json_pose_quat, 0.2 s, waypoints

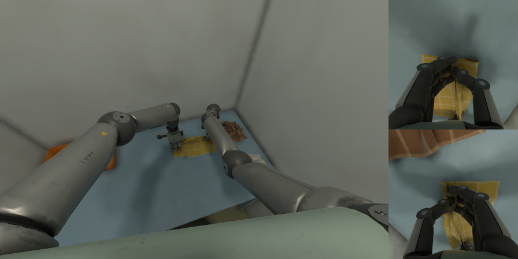R 648 -171 830, -2 2 -100, -100 -6 2, 0, tips 0 -5 143, 23 2 144, 0 13 148, -23 4 145. L 612 48 829, -2 0 -100, 100 5 -2, 0, tips 0 5 143, 23 -2 144, 0 -13 148, -23 -4 144. Base. Head -7 52. Camera 132 -10 1590, 61 -7 -79, -12 -99 0
{"right": {"position": [0.648, -0.171, 0.830], "rotation": [0.001, 0.727, -0.686, -0.014], "gripper": 0.000, "thumb": [0.000, -0.005, 0.143], "index": [0.023, 0.002, 0.144], "middle": [0.000, 0.013, 0.148], "ring": [-0.023, 0.004, 0.145]}, "left": {"position": [0.612, 0.048, 0.829], "rotation": [0.008, -0.690, -0.724, 0.008], "gripper": 0.000, "thumb": [0.000, 0.005, 0.143], "index": [0.023, -0.002, 0.144], "middle": [0.000, -0.013, 0.148], "ring": [-0.023, -0.004, 0.144]}, "base": [0.000, 0.000, 0.000], "head": [-0.119, 0.902]}

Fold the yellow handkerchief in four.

{"right": {"position": [0.653, -0.170, 0.824], "rotation": [0.001, 0.727, -0.686, -0.013], "thumb": [0.000, 0.001, 0.140], "index": [0.023, 0.001, 0.144], "middle": [0.000, 0.003, 0.144], "ring": [-0.023, 0.003, 0.144]}, "left": {"position": [0.618, 0.048, 0.822], "rotation": [0.005, -0.692, -0.722, 0.004], "thumb": [0.000, -0.002, 0.140], "middle": [0.000, -0.003, 0.144]}, "base": [0.000, 0.000, -0.001], "head": [-0.117, 0.901]}
